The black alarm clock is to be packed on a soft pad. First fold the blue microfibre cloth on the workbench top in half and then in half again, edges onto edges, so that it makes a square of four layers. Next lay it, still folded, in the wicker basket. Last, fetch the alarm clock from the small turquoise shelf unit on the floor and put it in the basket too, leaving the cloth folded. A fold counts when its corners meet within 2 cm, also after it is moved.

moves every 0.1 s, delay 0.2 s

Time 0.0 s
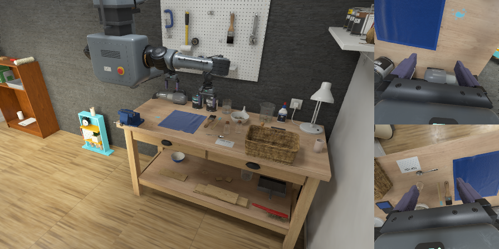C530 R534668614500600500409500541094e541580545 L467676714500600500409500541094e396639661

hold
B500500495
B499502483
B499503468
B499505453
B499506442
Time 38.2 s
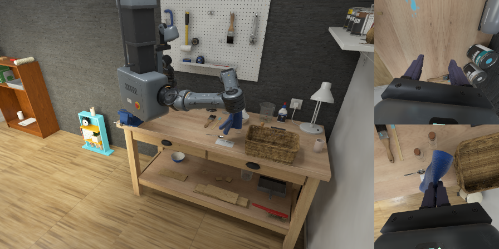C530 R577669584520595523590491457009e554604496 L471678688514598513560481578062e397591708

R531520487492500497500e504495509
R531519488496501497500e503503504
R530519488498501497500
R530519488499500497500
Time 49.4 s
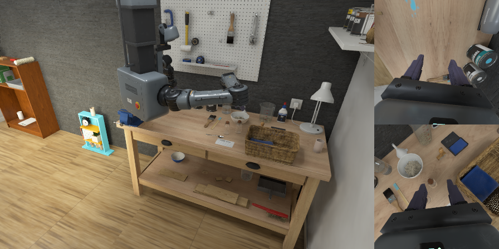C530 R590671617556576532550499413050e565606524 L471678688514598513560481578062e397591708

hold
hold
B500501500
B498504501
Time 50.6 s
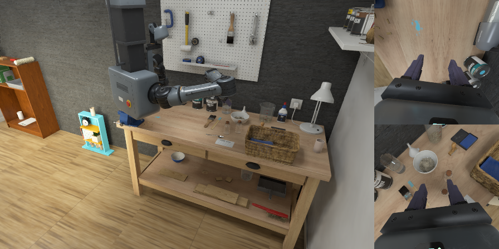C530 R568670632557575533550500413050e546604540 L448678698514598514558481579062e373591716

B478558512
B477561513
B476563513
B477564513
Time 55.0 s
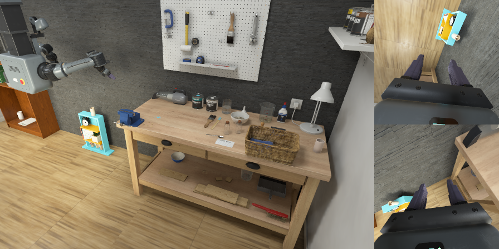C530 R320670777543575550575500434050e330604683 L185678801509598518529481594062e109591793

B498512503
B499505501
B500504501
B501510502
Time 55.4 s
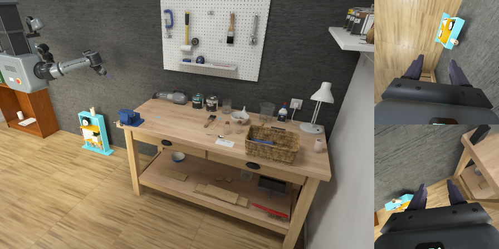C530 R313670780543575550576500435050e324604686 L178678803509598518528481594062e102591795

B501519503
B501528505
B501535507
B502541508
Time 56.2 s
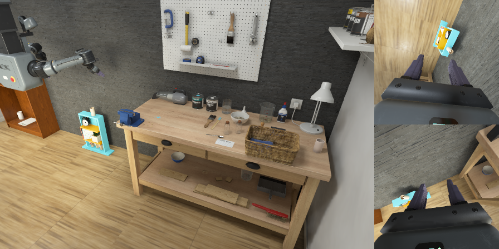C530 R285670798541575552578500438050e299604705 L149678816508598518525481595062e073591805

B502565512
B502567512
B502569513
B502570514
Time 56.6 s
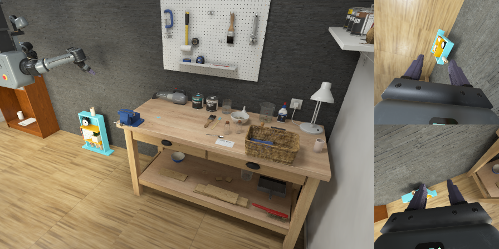C530 R256670815539575553580500440050e273604722 L119678828507598518521481596062e044591814

B503570514
B503568513
B502566512
B502564512
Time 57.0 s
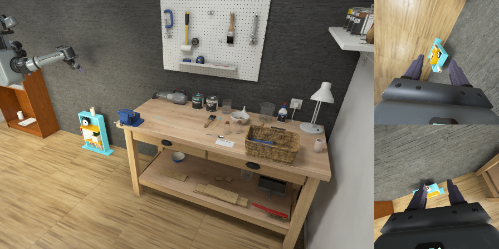C530 R223670833537575555583500444050e244604741 L086678840507598519517481597062e011591823

B502561512
B502556511
B502550509
B502544508
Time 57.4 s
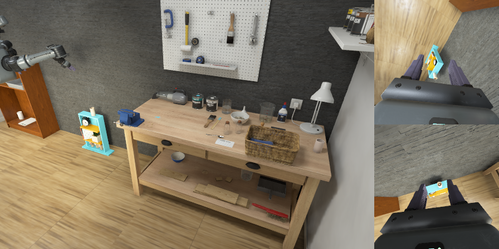C530 R193670847535575556585500447050e218604756 L056678849506598519514481597062e000591829

B501538507
B501531506
B501524505
B501516503
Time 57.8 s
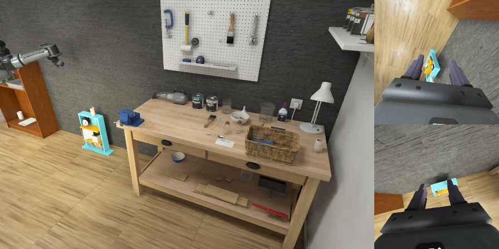C530 R175670855534575557586500449050e202604765 L037678854505598519511481597062e000591833

B500508502
hold
hold
hold
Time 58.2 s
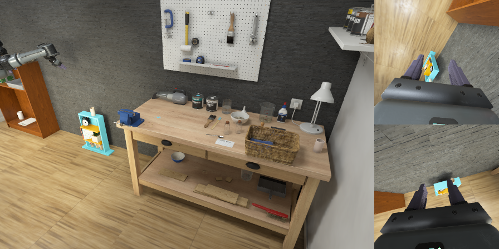C530 R170670858533575557586500449050e197604767 L033678855505598519511481598062e000591834

hold
hold
hold
hold
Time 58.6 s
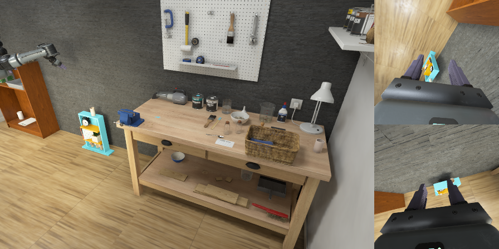C530 R170670857533575557586500449050e197604767 L033678855505598519511481598062e000591834

R500502500 L500502500
R500506500e500506500 L500506500e500506500
R500510500e500511500 L500510500e500511500
R500513500e500514500 L500513500e500514499
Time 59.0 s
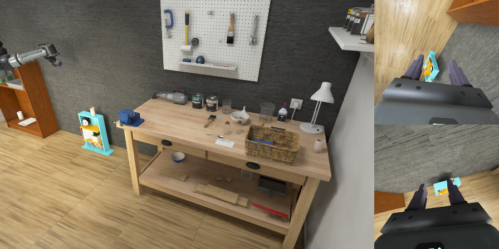C530 R170671858533575557586500449050e197604767 L033679855505598519511481598062e000591834

R500516500e500517500 L500516500e500517499
R500521500e500520500 L500520500e500521500
R500524500e500522500 L500524500e500522501
R500526500e501524501 L500527500e501523502
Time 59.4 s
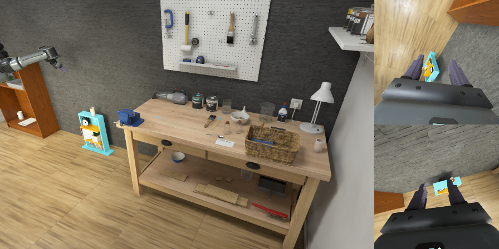C530 R170678858533575557586500449050e197610767 L033686855505598519511481598062e000597834

R500523500e500522500 L500524500e500522501
R500521500e500521500 L500521500e500521500
R500521500e500521500 L500520500e500521500
R500521500e500520500 L500520500e500521500
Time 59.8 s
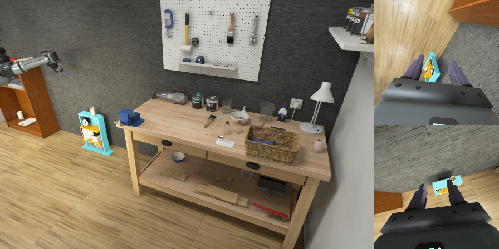C530 R170689858533575557586500449050e197620767 L033697855505598519511481598062e000607834

R500519500e500520500 L500519500e500520499
R500519500e500521500 L500520500e500520499
R500521500e500521500 L500521500e500521500
R500522500e500521500 L500522500e500522501
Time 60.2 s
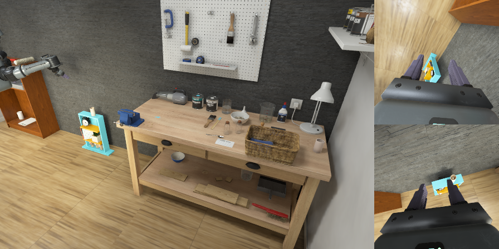C530 R170699858533575557586500449050e197632767 L033707855505598519511481598062e000619834

R500521500e500520500 L500520500e500520500
R500519500e500520500 L500519500e500519499
R500520500e500521500 L500520500e500521500
R500520500e500521500 L500520500e500521500
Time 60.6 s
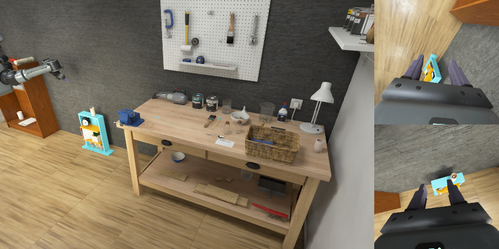C530 R170708857533575557586500449050e197641767 L033716855505598519511481598062e000628834

R500521500e500521500 L500521500e500521500
R500522500e500521500 L500522500e500521500
R500521500e500520500 L500520500e500521500
R500520500e500520500 L500520500e500520500
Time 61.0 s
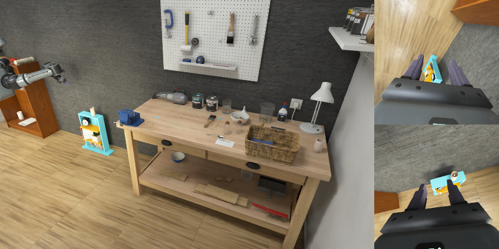C530 R170718857533575557586500449050e197650767 L033726855505598519511481598062e000637834

R500520500e500521500 L500521500e500520500
R500521500e500521500 L500521500e500521500
R500520500e500520500 L500520500e500521500
R500519500e500520500 L500519500e500520499
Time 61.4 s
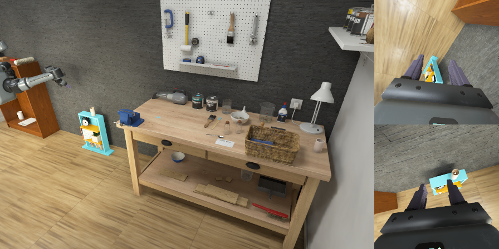C530 R170726858533575557586500449050e197657767 L033734855505598519511481598062e000644834

R500521500e500521500 L500521500e500521500
R499521500e500521500 L500521500e500521500
R500521500e500521500 L500521500e500521500
R500520500e500521500 L500520500e500521500
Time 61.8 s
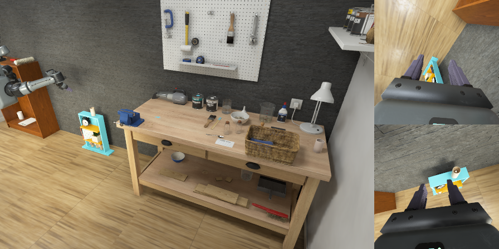C530 R170735857533575557586500449050e197666767 L033743855505598519511481598062e000654834

R500520500e500521500 L500520500e500520500
R500518500e500519500 L500518500e499519499
R500514500e500517499 L500514500e499517498
R500510500e500512499 L500509500e499512498
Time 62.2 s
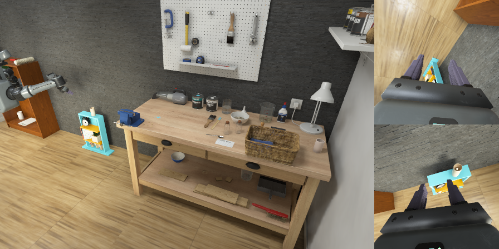C530 R170744858533575557586500449050e197675767 L033752855505598519511481598062e000663834

R500506500e500506500 L500506500
hold
hold
hold
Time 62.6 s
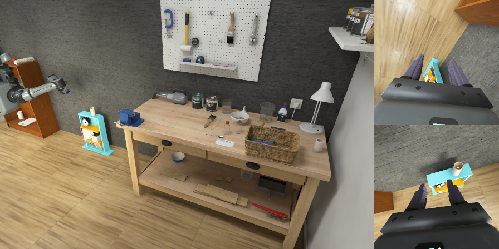C530 R170747857533575557586500449050e197681767 L033755855505598519511481598062e000668834

hold
R502521491504504506500
R503541483509508512500 L500500500
R504549478511510515500
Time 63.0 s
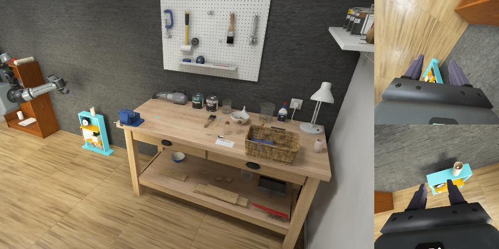C530 R170751856532575558585505447050e199683765 L033755856505598519511481598062e000668834

R504548478511510515500
R504548480511509515500
R503547482512509515500
R503544484513510514500
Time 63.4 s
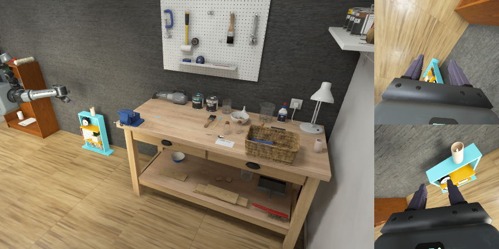C530 R172772847525571566572532438050e205698749 L033755855505598519511481598062e000668834

R501542487513510514500
R500539493514510514500e499526485
R500535498516510514500
R499533501517511513500
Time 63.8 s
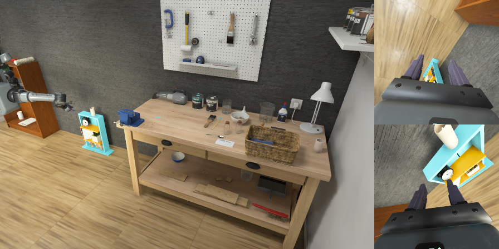C530 R172789842521564574555554437050e206706739 L033755855505598519511481598062e000668834

R498532505519512513500
R496530509520512513500
R494528512521512513500
R493527514521513513500
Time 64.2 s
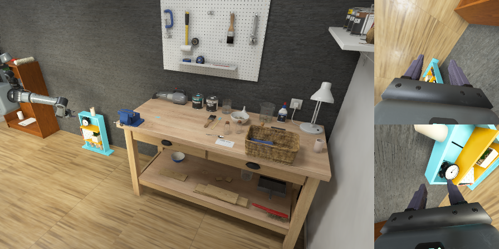C530 R172803843524548584531579446050e204720743 L033755855505598519511481598062e000668834

R492527514521513513500
R492526515522513512500e459559518
R492525514521513512500e454559506
R495516507513509508500e468539499
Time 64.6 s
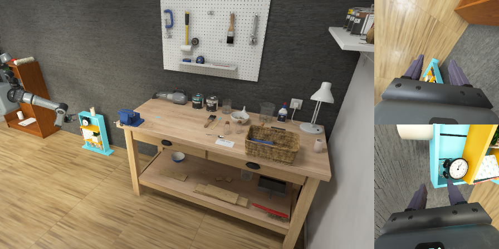C530 R169816850535523591502597475050e188748757 L033755855505598519511481598062e000668834

R498506501
hold
hold
hold
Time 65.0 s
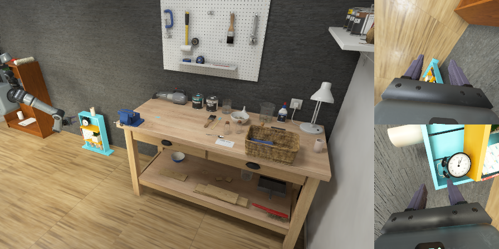C530 R168821851541515590494599486050e180758757 L033755855505598519511481598062e000668834

hold
R498501501
R499500501
hold
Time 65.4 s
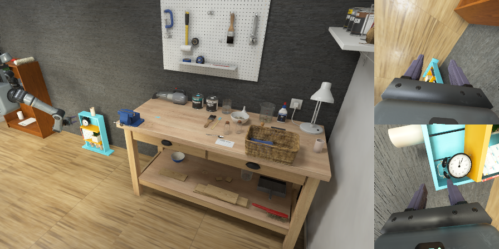C530 R168821852541515590494599486050e180758757 L033755855505598519511481598062e000668834

hold
hold
R507502515503497499500
R515503529506493498500
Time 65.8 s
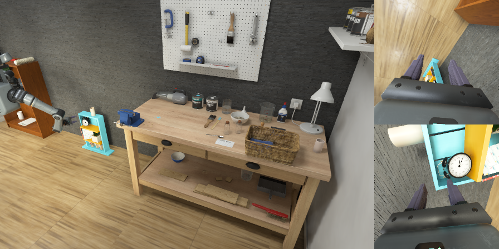C530 R168821852541515590494599486050e180758757 L033755855505598519511481598062e000668834

R519502534507492498500
R518502533507492498500
R515503529505493498500
R511503525504494498500
